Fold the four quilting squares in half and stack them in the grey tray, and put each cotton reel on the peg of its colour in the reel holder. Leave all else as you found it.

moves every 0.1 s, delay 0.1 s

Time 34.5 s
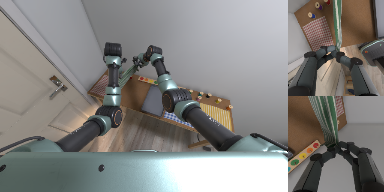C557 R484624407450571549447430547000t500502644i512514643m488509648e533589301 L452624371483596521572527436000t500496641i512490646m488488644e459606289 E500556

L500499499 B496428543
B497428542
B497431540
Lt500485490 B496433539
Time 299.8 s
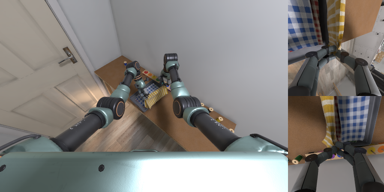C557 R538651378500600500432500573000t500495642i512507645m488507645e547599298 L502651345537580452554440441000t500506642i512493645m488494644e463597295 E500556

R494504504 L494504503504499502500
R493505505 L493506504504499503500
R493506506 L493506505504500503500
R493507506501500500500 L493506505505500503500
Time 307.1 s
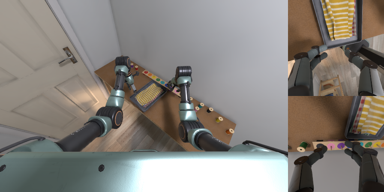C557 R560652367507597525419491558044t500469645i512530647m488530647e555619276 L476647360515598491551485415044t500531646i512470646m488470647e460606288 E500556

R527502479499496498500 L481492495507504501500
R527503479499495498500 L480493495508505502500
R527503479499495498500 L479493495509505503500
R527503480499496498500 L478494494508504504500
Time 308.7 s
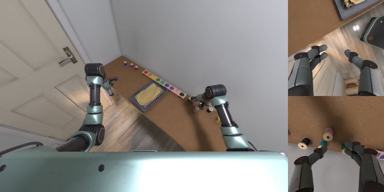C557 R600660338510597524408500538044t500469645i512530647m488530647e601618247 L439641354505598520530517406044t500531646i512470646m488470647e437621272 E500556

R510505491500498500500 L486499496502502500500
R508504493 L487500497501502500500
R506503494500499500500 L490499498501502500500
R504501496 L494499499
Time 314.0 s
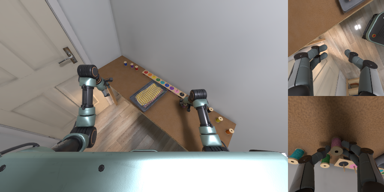C557 R583674344508596525404500528026t500478645i512521647m488521647e580627250 L432641353506597522526520406044t500531646i512470646m488470647e428622270 E500556

Rt500499500i500500499m500495500
Rt500504499i500497499m500497499
Rt500508497i500494498m500495498
Rt500511496i500493498m500495497
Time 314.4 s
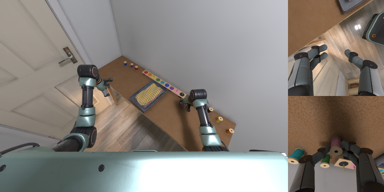C557 R583674344508596525404500528024t500478646i512520646m488519647e580627250 L432641353506597522526520406044t500531646i512470646m488470647e428622270 E500556

Rt500508497i500495498m500495498
Ri500494498
Rt500508498m500494499
hold
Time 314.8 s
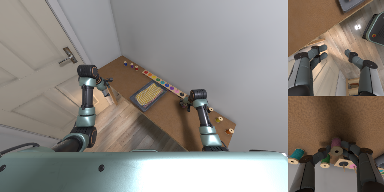C557 R583674344508596525404500528023t500480645i512520646m488519646e580627250 L432641353506597522526520406044t500531646i512470646m488470647e428622270 E500556

hold
R500495500i500493498m500493497
R500491500500499501500
R500488500t500509497
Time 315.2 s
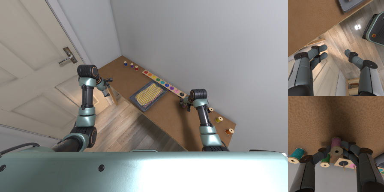C557 R583673344507596525404500528022t500480645i512520646m488519646e580627250 L432641353506597522526520406044t500531646i512470646m488470647e428622270 E500556

R500487500499499501500m500493498
R500485501
R500483503499499501500i500493498
R500484504499499501500t500510496
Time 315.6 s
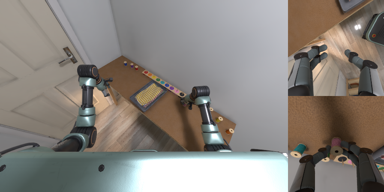C557 R583667345506597524404499526022t500480645i512520646m488519646e582626252 L432641353506597522526520406044t500531646i512470646m488470647e428622270 E500556

R500485505499499501500
R498485509500498500500i500492498m500492498
R497485513500497500500
R495486517500497500500
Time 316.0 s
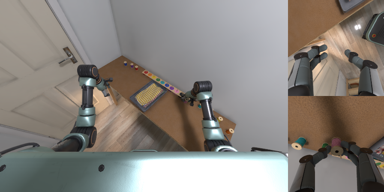C557 R582661348504597524403499524022t500481645i512520646m488519646e582625256 L432641353506597522526520406044t500531646i512470646m488470647e428622270 E500556

R495487520500497500500t500510497i500491498m500491497
R494489523500498500500
R494490524500498500500
R494492523500497500500
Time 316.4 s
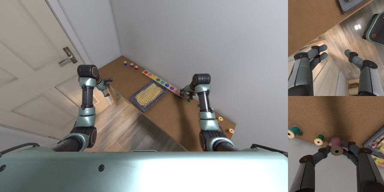C557 R580656358503597523402498520022t500480645i512519647m488519646e579622266 L432641353506597522526520406044t500531646i512470646m488470647e428622270 E500556

R494495522501497500500 L500499498
R495498521501497500500
R495499520
R496499519500498500500
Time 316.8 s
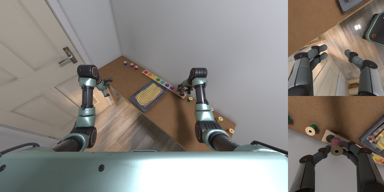C557 R577655368502597524401498516022t500480645i512519647m488519646e575618275 L433641352506597522526520406044t500531646i512470646m488470647e428622269 E500556

R495500517500498500500
R495501516501498500500
R496502515501498500500
R497503513500498500500
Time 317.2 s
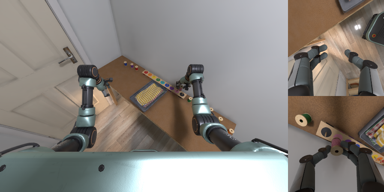C557 R575656376501597524401498512022t500480645i512519647m488519646e571613284 L433641352506597522526520406044t500531646i512470646m488470647e428622269 E500556

R497502511
R498502509501499500500
R499502507
R499500503
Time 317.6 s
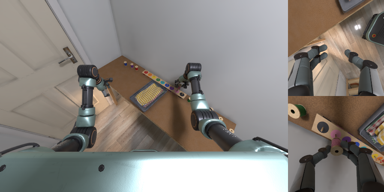C557 R574657381501597524401498511022t500480645i512519647m488519646e570611287 L433641352506597522526520406044t500531646i512470646m488470647e428622269 E500556

hold
hold
hold
R500500499
R501503499499499499500
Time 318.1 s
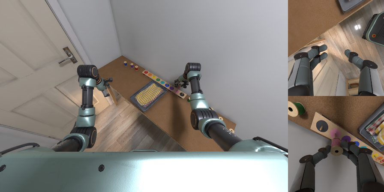C557 R574658381501597524401498511022t500480645i512519647m488519646e569610288 L433641352506597522526520406044t500531646i512470646m488470647e428622269 E500556

R501504499
R500504500
R500504500
R500504499
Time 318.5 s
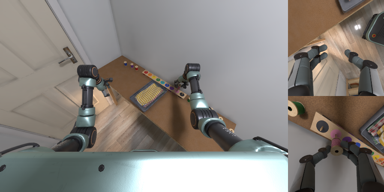C557 R574660381501597523400499510022t500480645i512519647m488519646e569610288 L432641352506597522526520406044t500531646i512470646m488470647e428622269 E500556

R500505499499500500500
R500505499
R500504499
R500505498
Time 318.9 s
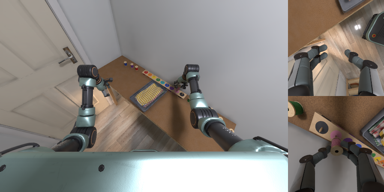C557 R574662382501597522400499510022t500480645i512519647m488519646e569610289 L432641352506597522526520406044t500531646i512470646m488470647e428622269 E500556

R500499499
R500498498
R500499499
hold
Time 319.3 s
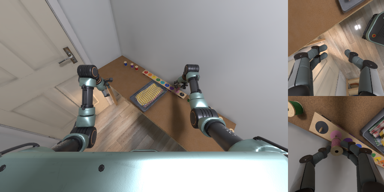C557 R574662382501597522400499510022t500480645i512519647m488519646e569610289 L433641352506597522526520406044t500531646i512470646m488470647e428622269 E500556

hold
hold
hold
R500498498
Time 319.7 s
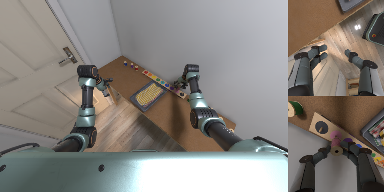C557 R574662382501597522400499510022t500480645i512519647m488519646e569610289 L433641352506597522526520406044t500531646i512470646m488470647e428622269 E500556

R500497497
R500498497
R500499497
R500501498
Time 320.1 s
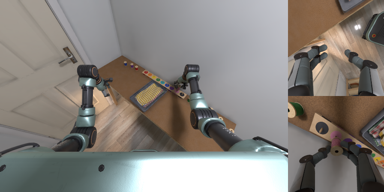C557 R574662381501597522400499510022t500480645i512519647m488519646e569610288 L433641352506597522526520406044t500531646i512470646m488470647e428622269 E500556

R500503499
R500504499
R499504499
R499505498
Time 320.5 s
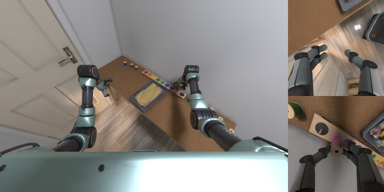C557 R574663381501597522400499510022t500480645i512519647m488519646e569610288 L432641352506597522526520406044t500531646i512470646m488470647e428622269 E500556

R500505499
R500504499
R500503499
R500505498
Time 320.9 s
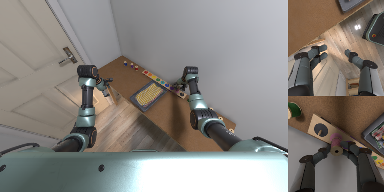C557 R574666381501597522400499510022t500480645i512519647m488519646e569610288 L432641352506597522526520406044t500531646i512470646m488470647e428622269 E500556

R500505499
R500504499
R500503499
R500504499
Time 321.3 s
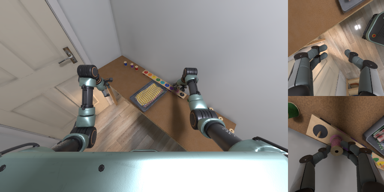C557 R574668381501597522400499510022t500480645i512519647m488519646e568611288 L432641352506597522526520406044t500531646i512470646m488470647e428622269 E500556

R500505499
R500503499
hold
R500499499i500492497m500493498
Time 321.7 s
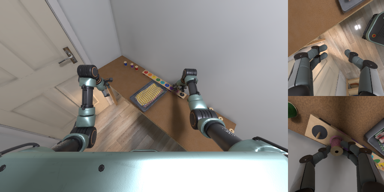C557 R574670381501597522400499510022t500480645i512519647m488519646e568610288 L433641352506597522526520406044t500531646i512470646m488470647e428622269 E500556

hold
hold
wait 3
Rt500507498i500495499m500495499
Rt500501500i500499500m500499500
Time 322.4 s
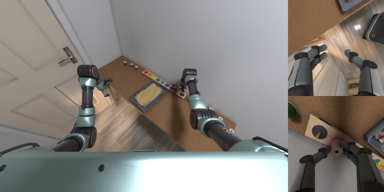C557 R574670381501597522400499510022t500480645i512519647m488519646e568610288 L433641352506597522526520406044t500531646i512470646m488470647e428622269 E500556

Rt500499500i500501500m500501500
Rt500497500i500502500m500503500
Rt500496500i500504500m500504500
Rt500494500i500506500m500506500
hold
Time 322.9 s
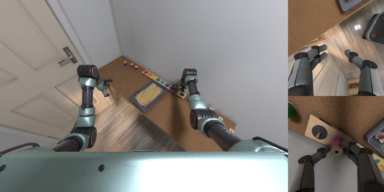C557 R574670381501597522400499510029t500476646i512522647m488523647e568610288 L433641352506597522526520406044t500531646i512470646m488470647e428622269 E500556

hold
Ri500502500
hold
R500496498
R500490498
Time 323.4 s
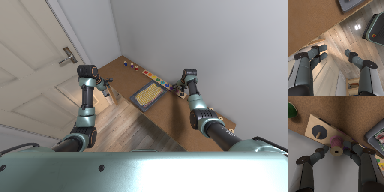C557 R574670381501597522400499510037t500472646i512527647m488527647e568610288 L433641352506597522526520406044t500531646i512470646m488470647e428622269 E500556

R500484499
R500481499
R501481497501501500500
R503485493501502499500
